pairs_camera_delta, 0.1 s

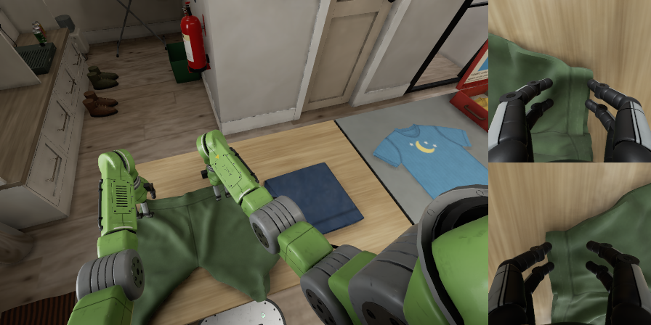R -93 98 887, 0 59 81, 36 75 -55, 52, tips 18 -34 146, 18 34 147, -18 34 146, -18 -34 146. L -352 155 845, 0 59 81, -14 -80 59, 52, tips 19 34 146, 18 -34 146, -18 -34 146, -18 34 146. Base. Camera 1647, 0 -59 -81

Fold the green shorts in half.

R: position x=+2 y=+8 z=+18 rotation rx=+0.5 ry=-1.1 rz=-1.6 grip=-1 thumb thumb_x=+0 thumb_y=-1 thumb_z=+0 index index_x=+0 index_y=+0 index_z=+0 middle middle_x=+0 middle_y=+1 middle_z=+1 ring ring_x=+0 ring_y=+0 ring_z=+0 | L: position x=-1 y=+10 z=+17 rotation rx=+0.5 ry=+1.2 rz=+1.6 grip=-1 thumb thumb_x=+0 thumb_y=+0 thumb_z=+0 index index_x=+0 index_y=+0 index_z=+0 middle middle_x=+0 middle_y=+0 middle_z=+0 ring ring_x=+0 ring_y=+0 ring_z=+0 | base forward=+0 left=+0 turn_left=+0.0
